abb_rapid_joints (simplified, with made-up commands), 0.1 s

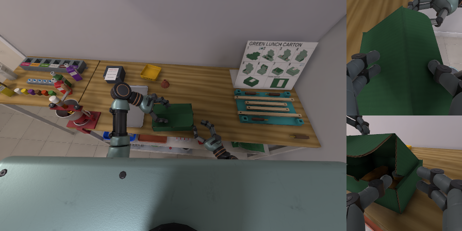R joints -41 4 110 117 -32 -29, 368 -135 107, 86 51 -10, 51 -86 -4, 36, tips 0 -27 145, 12 26 146, -12 26 147. L joints 4 -4 110 50 -109 17, 412 43 169, -5 -77 -64, -100 6 1, 72, tips 0 45 145, 12 -44 146, -12 -44 146. Torso joints 782. Base. Head 1 63. Camera 114 2 724, 45 1 -89, 2 -100 0
T_ROB_R: MoveAbsJ [-40.9,4.2,110.1,117.5,-32.2,-28.7], v10, fine, tool0;
T_ROB_R: g_MoveTo 36.2;
T_ROB_R: Set_thumb [0.0,-27.2,145.4];
T_ROB_R: Set_index [11.5,26.5,146.5];
T_ROB_R: Set_middle [-11.5,25.8,146.8];
T_ROB_L: MoveAbsJ [4.5,-3.9,110.1,49.9,-109.4,16.9], v10, fine, tool0;
T_ROB_L: g_MoveTo 72.0;
T_ROB_L: Set_thumb [0.0,45.2,145.4];
T_ROB_L: Set_index [11.5,-43.8,146.4];
T_ROB_L: Set_middle [-11.5,-43.9,146.3];
Set_torso [782.3];
Set_base [0.0,0.0,0.0];
Set_head [0.9,63.0];

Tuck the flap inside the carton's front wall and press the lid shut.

T_ROB_R: MoveAbsJ [-41.3,13.6,109.7,129.5,-29.8,-32.2], v500, fine, tool0;
T_ROB_R: g_MoveTo 33.4;
T_ROB_R: Set_thumb [0.0,-24.2,145.4];
T_ROB_R: Set_index [11.5,23.9,146.5];
T_ROB_R: Set_middle [-11.5,22.7,146.8];
T_ROB_L: MoveAbsJ [4.4,-3.8,110.1,50.0,-109.4,16.8], v10, fine, tool0;
T_ROB_L: g_MoveTo 72.2;
T_ROB_L: Set_thumb [0.0,45.0,145.4];
T_ROB_L: Set_index [11.5,-44.1,146.4];
T_ROB_L: Set_middle [-11.5,-44.5,146.3];
Set_base [0.0,0.1,0.0];
Set_head [1.1,62.9];
